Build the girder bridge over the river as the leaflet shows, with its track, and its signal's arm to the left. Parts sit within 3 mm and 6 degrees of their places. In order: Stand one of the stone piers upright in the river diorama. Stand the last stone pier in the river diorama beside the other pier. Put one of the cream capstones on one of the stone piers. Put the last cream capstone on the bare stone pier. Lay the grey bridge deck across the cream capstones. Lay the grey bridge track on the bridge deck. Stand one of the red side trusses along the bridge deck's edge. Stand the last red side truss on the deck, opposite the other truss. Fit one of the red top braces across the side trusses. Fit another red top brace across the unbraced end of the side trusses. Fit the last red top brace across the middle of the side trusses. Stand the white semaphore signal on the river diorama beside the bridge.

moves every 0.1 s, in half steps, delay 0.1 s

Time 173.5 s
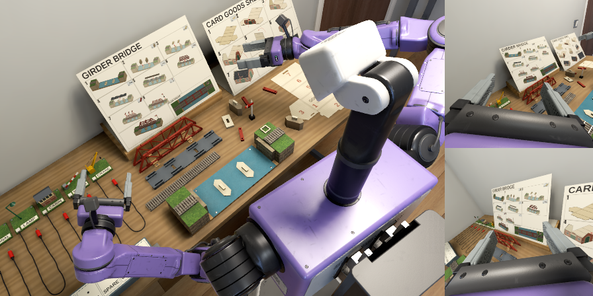C554 R498675466405525520525516596094e625639424 L411671360488509599593536508094e466732321

R550580529496552465500e510514500
R556574521495548466500e510514500
R559568514496544468500e510516500
R560558506497540470500e508512499
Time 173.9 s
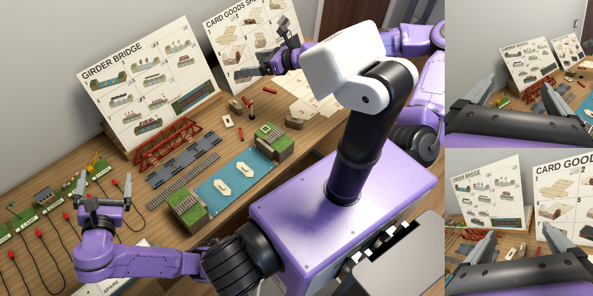C554 R506688471421542544553511584094e627642424 L411671360488509599593536508094e467732321

R558550502496536472500e506508499
R553542499496530475500e506506499
R544534497497524480500e503502500
R534524498498518486500e503502500
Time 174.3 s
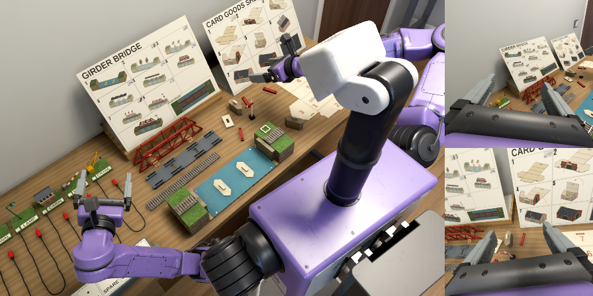C554 R515696471438553557569503572094e628644424 L411671360488509599593536508094e466733321

R524516498497512490500e503502500
hold
hold
hold
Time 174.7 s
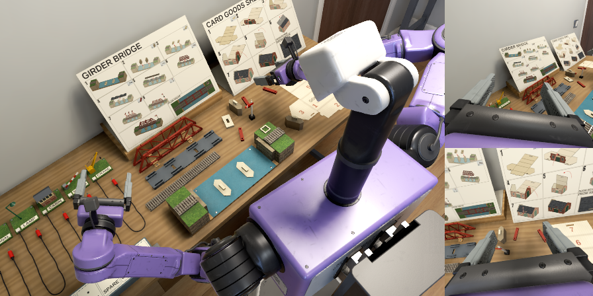C554 R519698471444557560574500568094e629644424 L411671360488509599593536508094e466733321

hold
R519504501501496498500
R541510498500490497480
R565534478498480496500
R580558454497472498467
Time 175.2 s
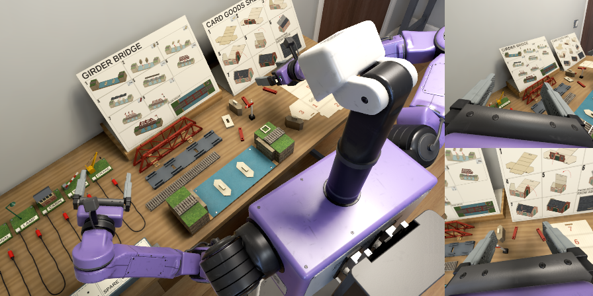C554 R521699471444558559573500569080e631646423 L411671360488509599593536508094e466733321

R583576430495466496500
R579580412495462496500e602686391
R572582401495462496500e583688370
R567582398498464496500
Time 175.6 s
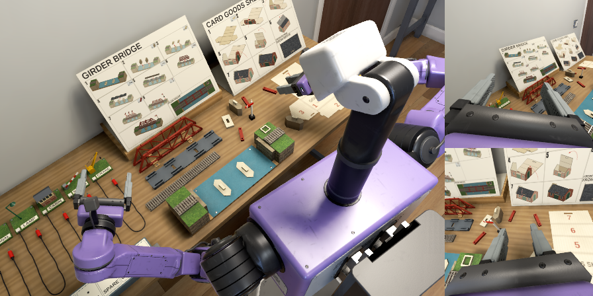C554 R534709463436560548560500580047e648666411 L411671360488509599593536508094e466733321

R556582410498470496500
R543576425500480497500
R526556450500488497500
hold
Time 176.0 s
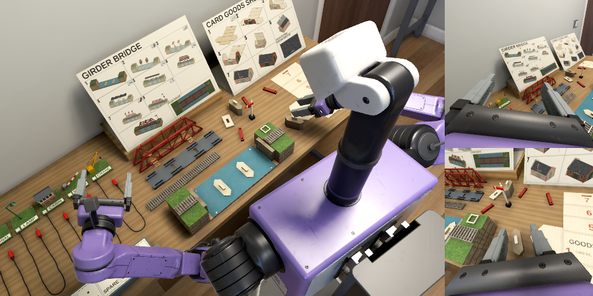C554 R543722448430562536545500589047e657687390 L411671359488509599593536508094e466733321

hold
hold
hold
hold
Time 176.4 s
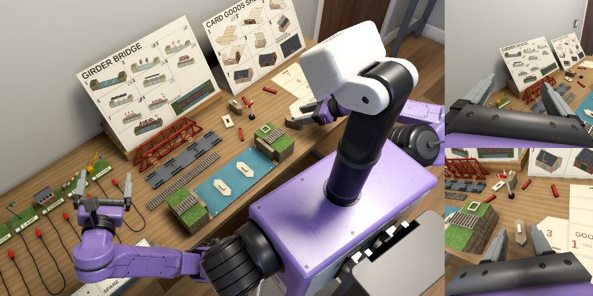C554 R545726444430562534543500590047e658689386 L411671360488509599593536508094e466733321

R487526508498500499500
R473552513498498499500
R468564516
R469560515
R477546511
